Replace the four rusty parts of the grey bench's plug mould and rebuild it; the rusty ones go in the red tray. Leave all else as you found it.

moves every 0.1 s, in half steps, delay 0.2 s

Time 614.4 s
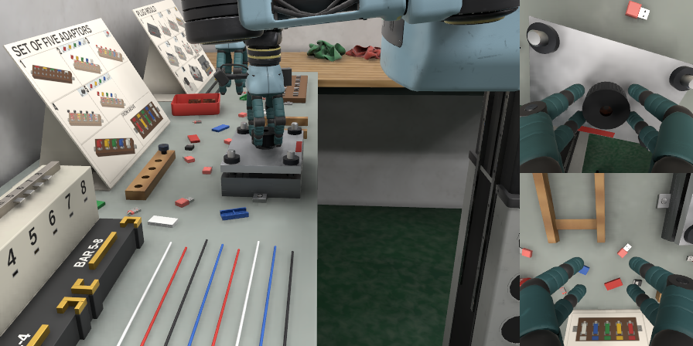C522 R483565538500600500490500400050t519467631i519533631m481533631r481467631e549505575 L500576480500600500495500600048t519532631i519468631m481468631r481532631e489510406

hold
L504500499
hold
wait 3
L504500499
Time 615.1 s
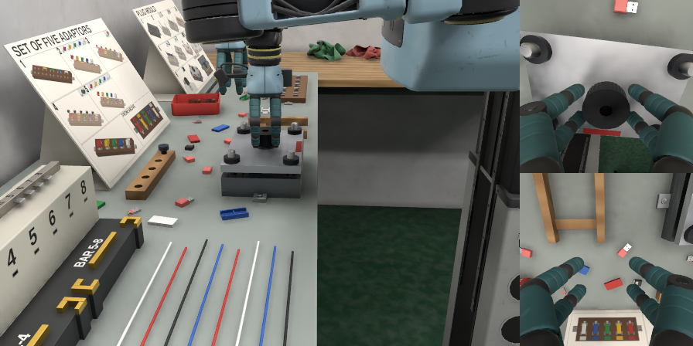C522 R483565538500600500490500400050t519467631i519533631m481533631r481467631e549505575 L501576481500600500499500600048t519532631i519468631m481468631r481532631e489510406

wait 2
L501498497t500498500i500504500m500504500r500496500
Lt500491499i500513498m500514498r500487498
Lt500496500i500505500m500506500r500495500
Lt500501500i500499500m500499500r500501500
Lt500496499i500506499m500506499r500495499
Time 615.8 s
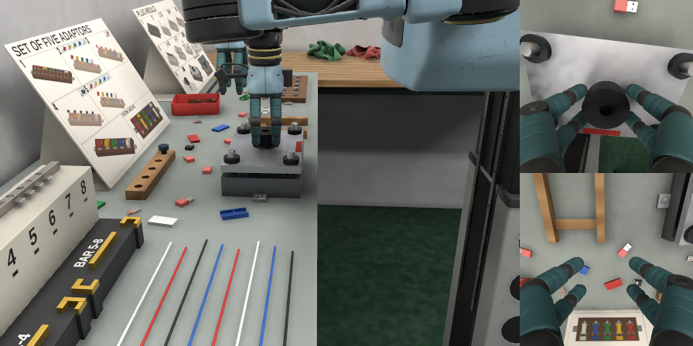C522 R483565538500600500490500400050t519467631i519533631m481533631r481467631e549505575 L501576480500600500499500600038t519527631i519473630m481474631r481526630e489510406

Lt500484496i500524493m500524492r500477493
Lt500473490i500539482m500539482r500462483
Lt500472488i500542478m500541477r500460479
L501498497500474500500
L501498497500426500500t499474489e500500500
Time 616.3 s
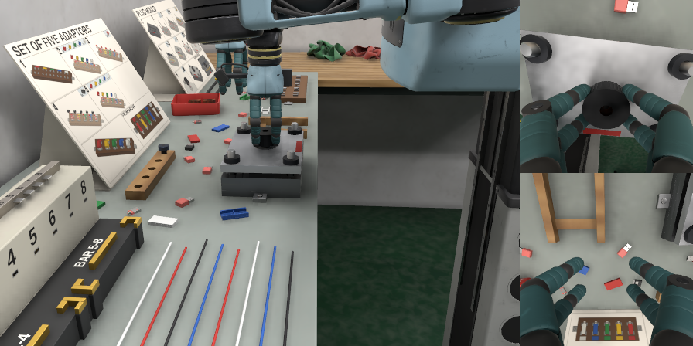C522 R483565538500600500490500400050t519467631i519533631m481533631r481467631e549505575 L501576480500600500499500600033t519524630i519475630m481476630r481523630e489510406

L501498497501382502500m500540478
L501498497501358502500
L501498497501350502500
L501498497501348502500
